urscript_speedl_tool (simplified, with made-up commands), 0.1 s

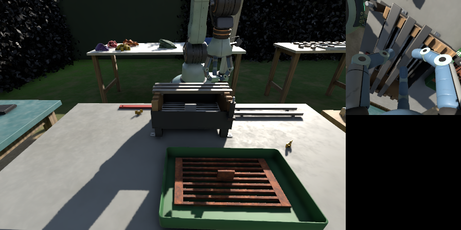R 169 223 699, 1 99 16, -5 16 -99, 37, tips 0 -27 146, 23 14 146, -22 14 146. Base. Camera 451, -1 50 87, 100 2 0

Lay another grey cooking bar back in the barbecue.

speedl(in_tool([0.254, -0.047, 0.054, 0.00, 0.00, 0.00]), a=5)
rq_move(187)
set_thumb([0.000, 0.000, 0.000])
set_index([0.000, 0.000, 0.000])
set_middle([0.000, 0.000, 0.000])
set_base([0.000, 0.000, 0.00])
